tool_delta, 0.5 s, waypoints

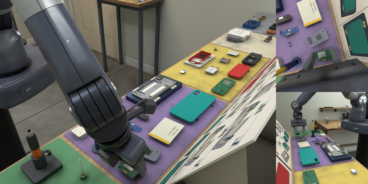R -19 429 359, 22 94 27, 77 0 -64, 50. Base. Camera 449, -1 55 83, 100 1 0

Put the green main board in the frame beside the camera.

R653481520500500501495 B500500500
